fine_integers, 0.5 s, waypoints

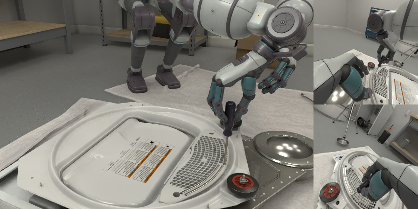R 961 -97 264, 1 0 -100, -37 -93 0, 14, tips 21 40 153, 34 76 154, 8 73 154. L 825 96 284, -7 -71 -70, -100 9 0, 46, tips 21 -25 153, 34 -91 155, 9 -92 154. Camera 1542 -504 600, -86 30 -41, 33 94 0
96148,-9687,26415,-30837,5954,-93,1415,2078,3995,15297,3353,7580,15395,794,7319,15363,82464,9602,28389,16622,-18259,6926,4646,2141,-2457,15323,3378,-9119,15454,933,-9168,15424

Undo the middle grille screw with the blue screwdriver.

96151,-9562,25821,-31187,-3536,-151,28,2259,5889,14701,3051,6202,14919,900,6679,15174,82482,9616,28321,16628,-18248,6921,4690,2159,-2407,15327,3376,-9128,15453,936,-9175,15420
